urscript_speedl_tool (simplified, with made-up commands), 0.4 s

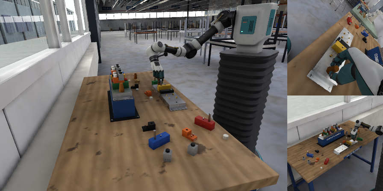R 100 382 1229, -1 100 1, 32 1 -95, 14, tips 17 33 124, 24 61 125, 6 62 125, -10 43 56, -22 42 51. Base. Camera 1327, -1 37 93, 100 4 0

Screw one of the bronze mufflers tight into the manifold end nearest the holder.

speedl(in_tool([0.002, -0.002, -0.001, 0.00, 0.02, 1.82]), a=5)
rq_move(255)
set_thumb([0.000, 0.000, 0.000])
set_index([0.000, 0.000, 0.000])
set_middle([0.000, 0.000, 0.000])
set_ring([0.000, 0.000, 0.000])
set_little([0.000, 0.000, 0.000])
set_base([0.000, 0.000, 0.000])
